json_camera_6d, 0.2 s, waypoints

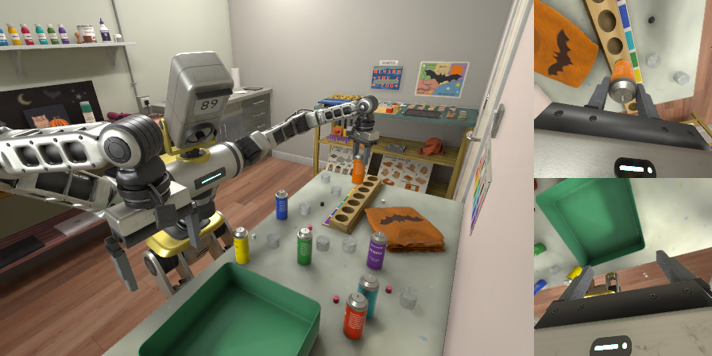R -170 137 455, 4 89 45, -64 37 -68, 110. L 364 -74 1058, 3 89 45, -42 -39 82, 44. Base. Camera 632, -4 -89 -45
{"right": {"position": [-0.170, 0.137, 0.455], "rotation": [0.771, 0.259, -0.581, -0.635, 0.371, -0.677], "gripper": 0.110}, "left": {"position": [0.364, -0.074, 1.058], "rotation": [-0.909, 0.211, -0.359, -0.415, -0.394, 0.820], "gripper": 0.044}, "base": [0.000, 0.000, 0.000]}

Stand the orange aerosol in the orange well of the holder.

{"right": {"position": [-0.170, 0.137, 0.455], "rotation": [0.771, 0.259, -0.581, -0.635, 0.371, -0.677], "gripper": 0.110}, "left": {"position": [0.399, -0.080, 1.100], "rotation": [-0.865, 0.255, -0.432, -0.500, -0.368, 0.784], "gripper": 0.028}, "base": [0.000, 0.000, 0.000]}
